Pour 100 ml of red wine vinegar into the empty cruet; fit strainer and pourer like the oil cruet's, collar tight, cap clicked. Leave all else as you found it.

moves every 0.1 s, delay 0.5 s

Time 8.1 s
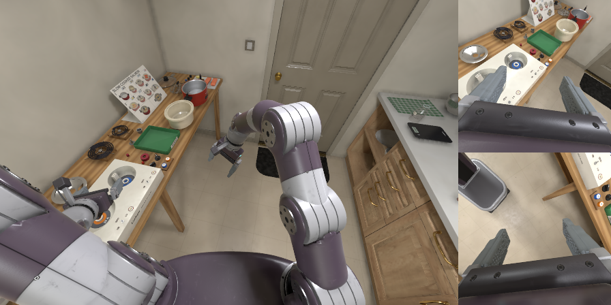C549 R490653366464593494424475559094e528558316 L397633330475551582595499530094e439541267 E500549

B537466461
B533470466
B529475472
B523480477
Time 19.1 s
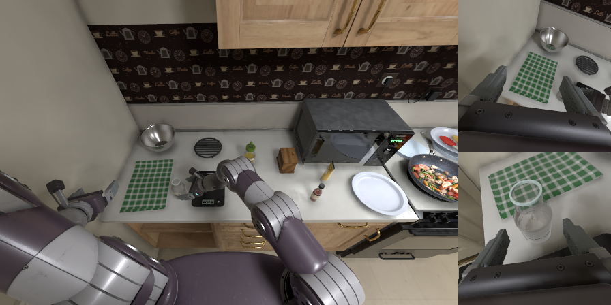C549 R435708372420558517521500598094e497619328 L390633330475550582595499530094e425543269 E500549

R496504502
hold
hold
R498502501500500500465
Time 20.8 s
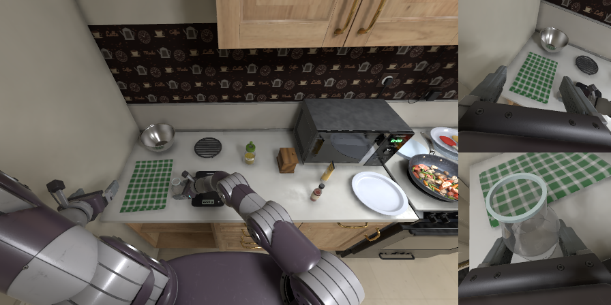C549 R427714374420557518522500598072e495630325 L390633330475550583595499530094e425543269 E500549

R526476499499505499500
R539479499500507500500
R549483499500508500500
R554484500500510500500
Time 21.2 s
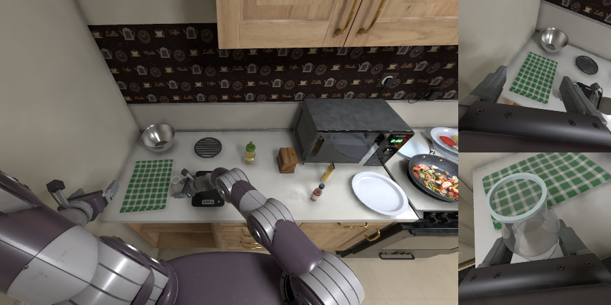C549 R429706374420557519522500597072e495621326 L390633330475550583595499530094e425543269 E500549

R555484499500511500500
R554484499500511499500
R554484499500512499500e541471509 Le522494494
R554484499499512500500
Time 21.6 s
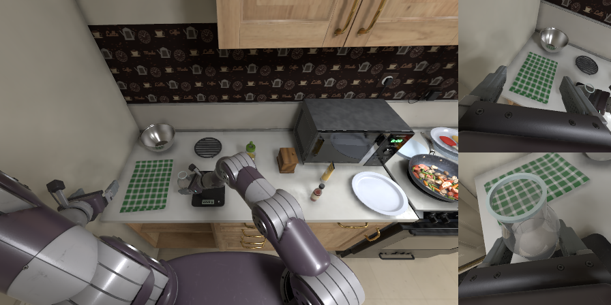C549 R444697374422558526532500595072e501605329 L390633330475550583595499530094e425543269 E500549

R555484499500513500500
R556484499500514500500
R555484499500514500500
R555484499500514500500
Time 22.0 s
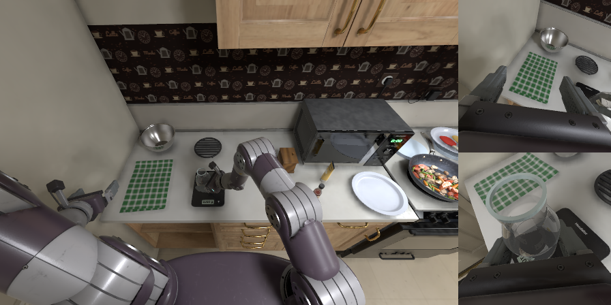C549 R468690374428558538547500588072e512592331 L390633330475550583595499530094e425544269 E500549

R555484500500515499500
R553485499500515499500
R548486499500514500500
R537489499500511500500
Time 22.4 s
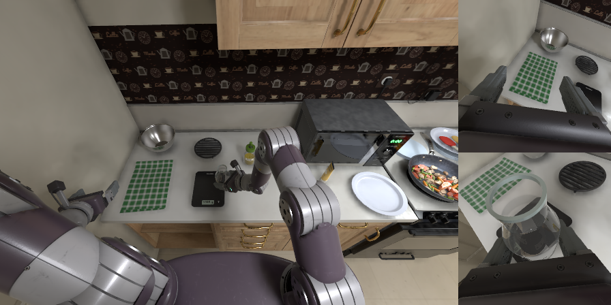C549 R492684374436558551563500578072e526583331 L390634330475550583595499530094e425544269 E500549

R524492500500508500500
R511497500
R502499500
hold
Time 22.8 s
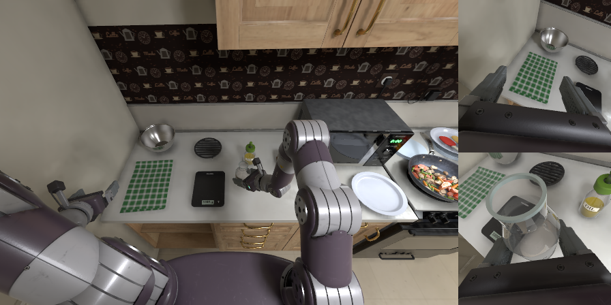C549 R515677374448558563578500563072e539575328 L390634330475550583595499530094e425544269 E500549

R498500499
hold
hold
hold
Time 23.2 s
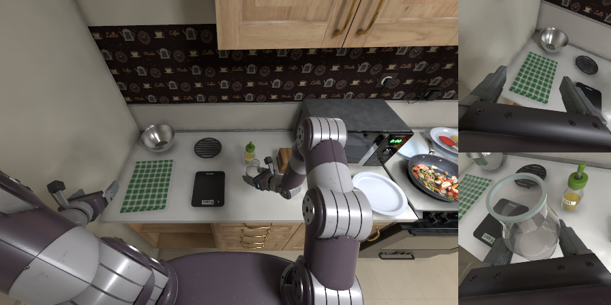C549 R522675374453558567582500557072e543573326 L389634330475550583595499530094e424544269 E500549

R498500498
hold
hold
hold
B498499503
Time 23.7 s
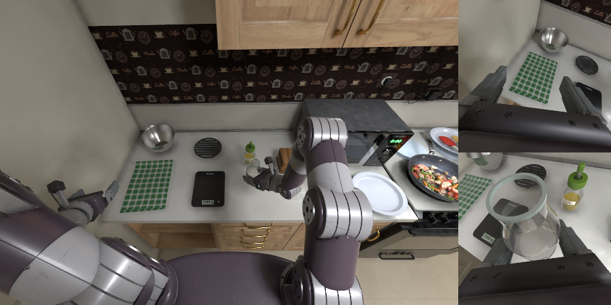C549 R522675374453558567582500557072e543573326 L390634330475550583595499530094e425544269 E500549

B493495510
B486489521
B478483533
R500499496501501500500 B471477545
B465472554
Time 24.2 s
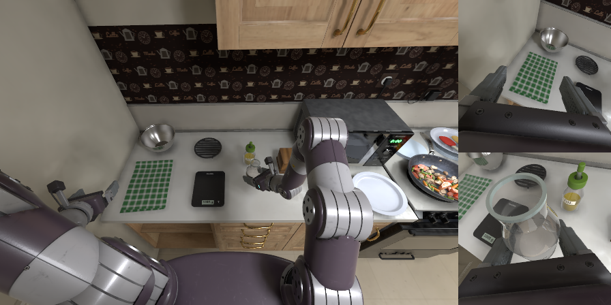C549 R522675374453558567582500557072e543573326 L390634330475551582595499530094e425544269 E500549

B460468562
B456465569
B453461575
B451459577
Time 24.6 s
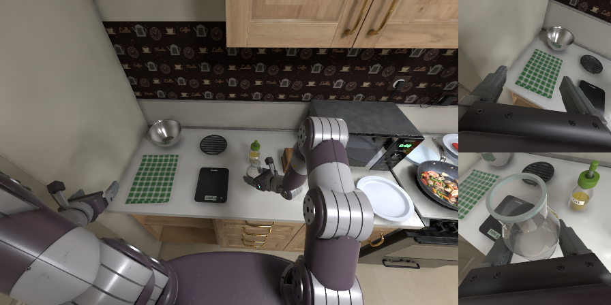C549 R523675373453558567582500557072e545573324 L390634329475551582595499530094e426544267 E500549

B450458580
B450457580
B451458579
B452459576
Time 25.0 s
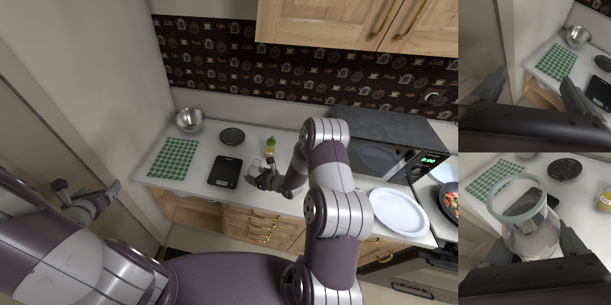C548 R528674377454558568582499557072e554573332 L395634333475550583595498530094e436543274 E500549

B455463571
B459467564
B464471555
B470476546
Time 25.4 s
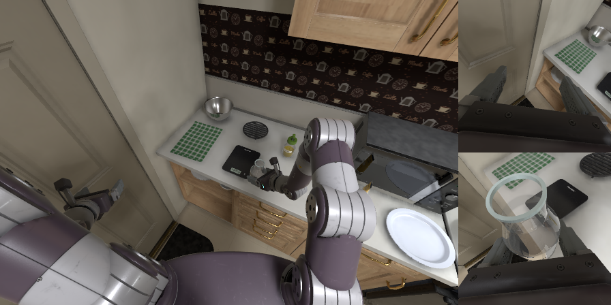C549 R530675374454558567582500557072e556573326 L397633330475551582595499530094e439542267 E500549

B478482535
B485488525
B492494512
B495499507
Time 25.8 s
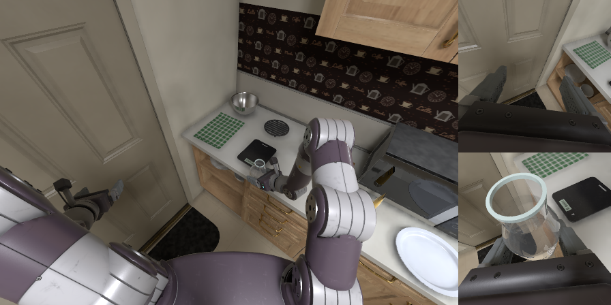C548 R529674374454558567582500557072e555573327 L397633330475550583595499530094e438542269 E500549

B490502511
B481503522
B471504535
B462505546
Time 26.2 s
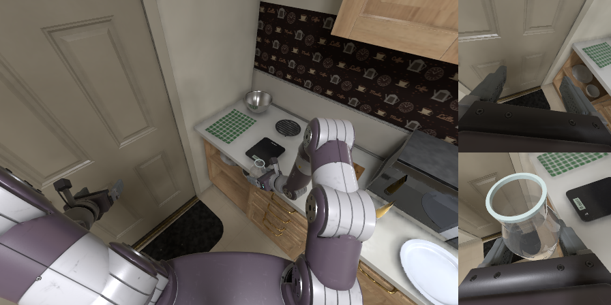C548 R529674374454557567582500557072e554573328 L397633331475550583595499530094e437542269 E500549

B453505556
B446505563
B440506570
B437506575
